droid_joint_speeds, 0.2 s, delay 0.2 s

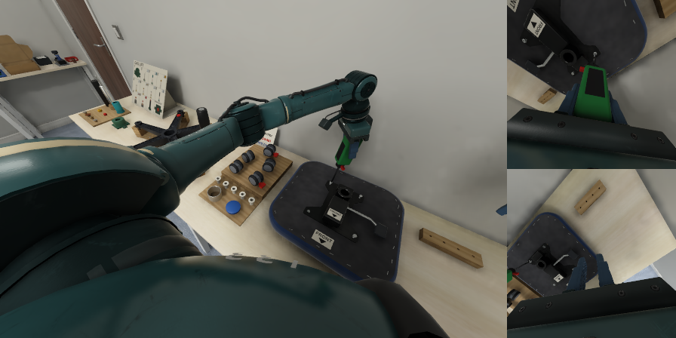R joints 90 46 -75 95 -95 103 -104, 503 -244 313, 10 -5 -99, -47 -88 -1, 20. L joints 79 11 -65 53 73 -85 -17, 632 56 234, 16 -23 -96, 82 57 0, 42. Torso joints 410. Base. Head 37 46. Camera 94 48 589, 56 42 -72, 60 -80 0

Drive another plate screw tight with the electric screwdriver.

[0.00, -0.01, 0.00, -0.01, 0.00, 0.00, -0.01, 0.82, -0.03, -0.01, -0.01, -0.02, -0.01, 0.03, -0.01, 0.73, -0.001, 0.000, 0.000, 0.00, 0.00, 0.00]
